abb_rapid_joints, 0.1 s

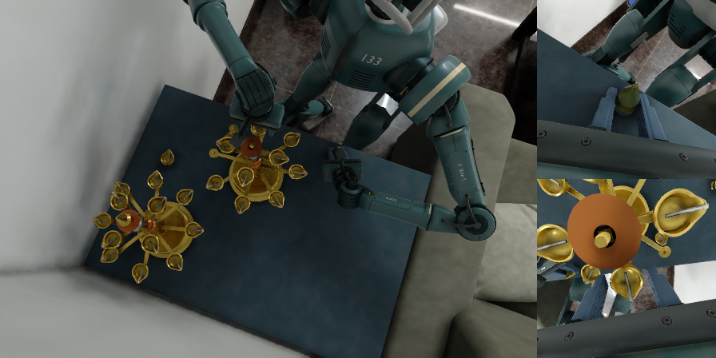R joints 117 16 -90 89 -64 97 42, 413 -12 273, 0 0 -100, 54 -84 0, 54. L joints 62 66 -89 124 -62 66 -88, 231 138 16, -50 -58 -64, -76 65 -1, 27. Torso joints 239. Base. Camera 596 225 1120, -13 -15 -98, -74 68 0
T_ROB_R: MoveAbsJ [117.3,15.9,-90.1,89.2,-63.6,97.3,42.4], vmax, fine, tool0;
T_ROB_R: g_MoveTo 53.6;
T_ROB_L: MoveAbsJ [62.4,66.1,-89.2,124.4,-61.6,65.6,-87.8], vmax, fine, tool0;
T_ROB_L: g_MoveTo 27.4;
Set_torso [238.5];
Set_base [0.0,0.0,0.0];

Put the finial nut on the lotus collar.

T_ROB_R: MoveAbsJ [118.1,15.6,-89.5,88.2,-62.9,98.3,42.1], vmax, fine, tool0;
T_ROB_L: MoveAbsJ [65.5,66.8,-90.6,125.5,-60.0,65.8,-87.2], vmax, fine, tool0;
T_ROB_L: g_MoveTo 1.1;
Set_base [-0.2,-0.1,0.0];
